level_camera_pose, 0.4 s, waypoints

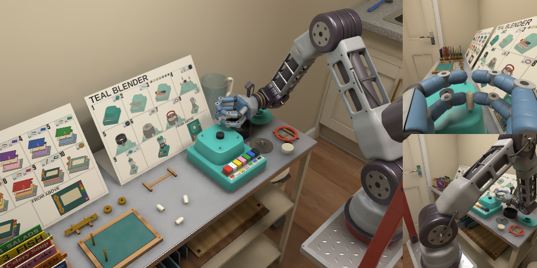R 77 778 1046, -84 1 -54, -54 0 84, 5, tips 19 -11 130, 18 11 131, -18 12 131, -18 -12 131. Base. Camera 924, 2 63 77, 100 -2 0
R519694512416501446446500584005t500500500i500500500m500500500r500500500 B500500500

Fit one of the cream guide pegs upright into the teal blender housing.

R519696512416501446446500584005i500500499m500488494r500512494
